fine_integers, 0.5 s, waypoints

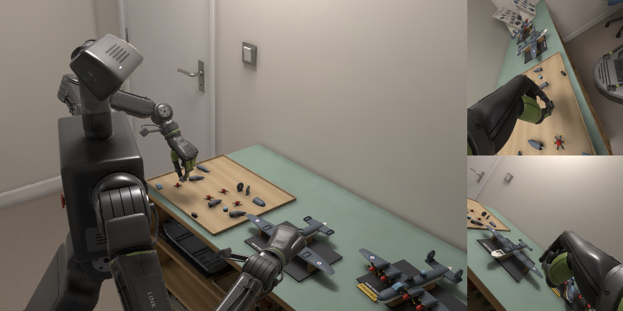R 439 -134 159, 45 47 -76, 55 53 65, 0, tips 21 44 80, 18 47 124, 6 44 74, -10 40 66, -22 38 59. L 302 437 93, 0 0 -100, -56 83 0, 1, tips 15 -35 124, 16 -57 125, 7 -45 62, -10 -42 56, -22 -42 51. Base. Camera -28 -1123 969, 28 85 -45, 95 -31 1
43943,-13425,15896,10522,25227,9351,0,2079,4414,8045,1772,4658,12414,594,4384,7432,-973,4004,6637,-2240,3838,5929,30182,43722,9276,9178,-30044,-27,93,1535,-3508,12377,1645,-5713,12513,652,-4489,6239,-1008,-4215,5613,-2200,-4211,5067,0,0,0

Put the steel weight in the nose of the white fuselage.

44000,-13451,15876,10528,25230,9366,0,2073,4429,8046,1751,4775,12498,612,4389,7508,-973,4004,6627,-2238,3839,5920,37138,24863,9297,7739,-30559,133,0,1624,-4462,12051,1813,-4745,12205,650,-4492,6231,-1056,-4166,5677,-2163,-4213,5052,0,-7,-1
